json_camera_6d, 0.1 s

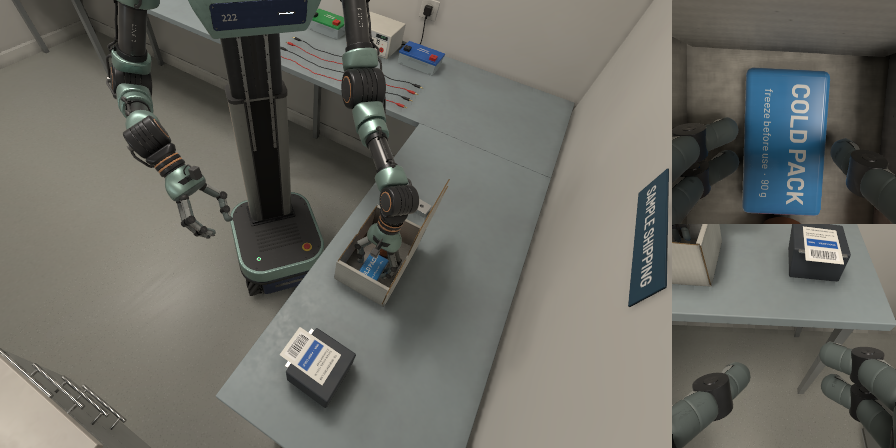R -278 -2 826, 55 79 27, -49 57 -66, 44, tips 0 -30 145, 12 31 147, -12 32 147. L 104 114 974, -18 72 67, -85 -45 26, 59, tips 0 39 146, 12 -37 147, -12 -37 147. Base. Camera 882, 7 -59 -81
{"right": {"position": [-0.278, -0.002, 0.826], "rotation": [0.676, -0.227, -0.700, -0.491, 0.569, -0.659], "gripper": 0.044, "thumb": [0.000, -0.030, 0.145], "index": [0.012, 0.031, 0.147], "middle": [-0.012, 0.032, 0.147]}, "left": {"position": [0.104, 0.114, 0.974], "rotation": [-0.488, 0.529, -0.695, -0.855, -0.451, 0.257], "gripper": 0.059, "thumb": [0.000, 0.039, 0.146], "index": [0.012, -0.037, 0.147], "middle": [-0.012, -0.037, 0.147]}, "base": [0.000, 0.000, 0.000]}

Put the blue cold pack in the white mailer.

{"right": {"position": [-0.255, 0.007, 0.801], "rotation": [0.720, -0.435, -0.541, -0.235, 0.581, -0.779], "gripper": 0.027, "thumb": [0.000, -0.022, 0.145], "index": [0.012, 0.023, 0.146], "middle": [-0.012, 0.024, 0.147]}, "left": {"position": [0.107, 0.088, 0.941], "rotation": [-0.491, 0.524, -0.696, -0.852, -0.454, 0.260], "gripper": 0.069, "thumb": [0.000, 0.044, 0.146], "index": [0.012, -0.042, 0.147], "middle": [-0.012, -0.042, 0.147]}, "base": [0.000, 0.000, 0.000]}
